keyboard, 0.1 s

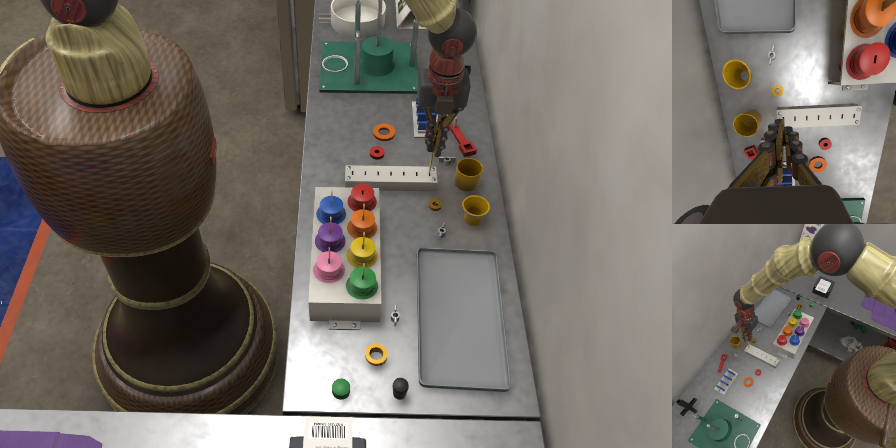R 198 960 978, 0 100 5, -100 0 3, 1. Camera 1093, 0 78 62, 100 0 0

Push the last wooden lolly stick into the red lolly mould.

> a12 r13 s8 x1
